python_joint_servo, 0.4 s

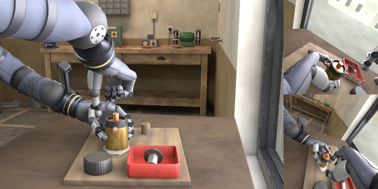R joints 95 62 -103 106 115 -38 -16, 515 -170 130, -8 28 -96, 64 75 16, 11, tips 15 29 124, 15 65 125, 6 44 74, -10 40 66, -22 39 59. L joints 44 23 -75 102 -8 -44 136, 551 -99 47, 25 -86 -44, -96 -28 0, 44, tips 16 -13 124, 24 -71 125, 5 -72 126, -10 -43 56, -22 -42 51. Torso joints 656. Base. Camera 455 -841 294, 20 96 -20, 98 -21 -1
right.servo_j([1.651, 1.087, -1.796, 1.855, 2.009, -0.657, -0.280])
right.gripper.move(0.011)
right.move_thumb(0.015, 0.029, 0.124)
right.move_index(0.015, 0.065, 0.125)
right.move_middle(0.006, 0.044, 0.074)
right.move_ring(-0.010, 0.040, 0.066)
right.move_little(-0.022, 0.039, 0.059)
left.servo_j([0.774, 0.405, -1.308, 1.782, -0.136, -0.769, 2.376])
left.gripper.move(0.044)
left.move_thumb(0.016, -0.013, 0.124)
left.move_index(0.024, -0.071, 0.125)
left.move_middle(0.005, -0.072, 0.126)
left.move_ring(-0.010, -0.043, 0.056)
left.move_little(-0.022, -0.042, 0.051)
torso.move(0.656)
base.move(0.000, 0.000, 0.000)

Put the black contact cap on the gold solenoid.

right.servo_j([1.572, 1.036, -1.686, 1.704, 2.204, -0.976, -0.889])
right.move_thumb(0.015, 0.029, 0.125)
right.move_little(-0.022, 0.040, 0.059)
left.servo_j([0.779, 0.406, -1.308, 1.783, -0.128, -0.771, 2.374])
left.gripper.move(0.029)
left.move_thumb(0.019, -0.048, 0.115)
left.move_index(0.023, -0.057, 0.122)
left.move_middle(0.005, -0.056, 0.120)
left.move_ring(-0.010, -0.042, 0.056)
left.move_little(-0.021, -0.041, 0.051)
torso.move(0.654)
